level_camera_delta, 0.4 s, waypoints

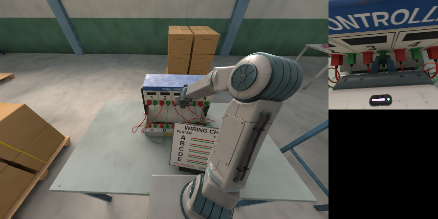R 124 534 597, 2 81 59, 100 0 -3, 19. Base. Camera 768, 0 70 71, 100 0 0

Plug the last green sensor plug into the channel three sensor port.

R501498513501500500481
